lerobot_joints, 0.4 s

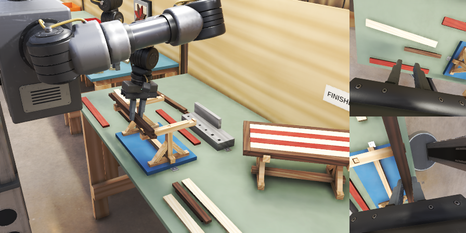R joints 98 6 -106 124 -68 8 116, 335 -55 181, -18 0 -98, -98 0 18, 20. L joints 113 57 -123 120 -72 4 -29, 436 390 206, 1 0 -100, 1 -100 0, 28. Torso joints 821. Base. Camera -66 -1016 714, 44 77 -46, 87 -49 1
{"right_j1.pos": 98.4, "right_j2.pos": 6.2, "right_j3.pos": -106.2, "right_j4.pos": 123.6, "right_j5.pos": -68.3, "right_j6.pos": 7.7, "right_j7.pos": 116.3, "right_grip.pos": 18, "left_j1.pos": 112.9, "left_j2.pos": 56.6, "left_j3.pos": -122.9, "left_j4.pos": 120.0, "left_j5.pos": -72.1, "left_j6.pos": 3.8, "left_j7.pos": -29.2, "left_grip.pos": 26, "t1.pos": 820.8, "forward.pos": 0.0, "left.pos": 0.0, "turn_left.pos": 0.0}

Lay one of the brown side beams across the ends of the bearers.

{"right_j1.pos": 97.4, "right_j2.pos": 6.4, "right_j3.pos": -107.0, "right_j4.pos": 123.1, "right_j5.pos": -68.2, "right_j6.pos": 6.6, "right_j7.pos": 115.3, "right_grip.pos": 0, "left_j1.pos": 112.9, "left_j2.pos": 56.6, "left_j3.pos": -122.8, "left_j4.pos": 120.0, "left_j5.pos": -72.1, "left_j6.pos": 3.8, "left_j7.pos": -29.2, "left_grip.pos": 26, "t1.pos": 820.9, "forward.pos": -0.1, "left.pos": 0.0, "turn_left.pos": 0.0}
